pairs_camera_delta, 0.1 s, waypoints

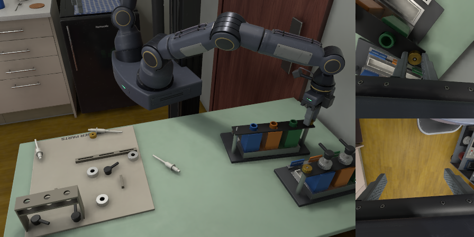R -464 -518 1407, -1 78 62, 47 55 -69, 110. L 450 4 1037, -1 79 62, 77 -39 50, 24. Base. Camera 775, 1 -78 -62

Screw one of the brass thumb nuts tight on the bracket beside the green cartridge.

R: position x=+0 y=+0 z=+0 rotation rx=+0.0 ry=+0.0 rz=+0.0 | L: position x=+0 y=+0 z=+0 rotation rx=+0.0 ry=+5.1 rz=+4.1 grip=-10 | base forward=+0 left=+0 turn_left=-0.1
